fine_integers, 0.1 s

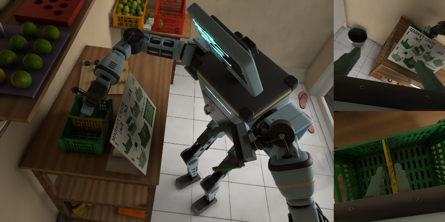R 632 -368 127, 36 -25 -90, -58 -81 0, 22. L 366 209 444, 66 -45 -61, -42 -88 20, 110. Base. Camera 776 458 1145, -40 -50 -77, -85 52 10
63181,-36844,12655,27927,-9022,6497,2190,36553,20896,44369,24886,-4294,11356,11000,0,0,0

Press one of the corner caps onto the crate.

62807,-36514,15355,27929,-9018,6473,2190,36546,20891,44362,24889,-4294,11354,11000,-9,-7,0
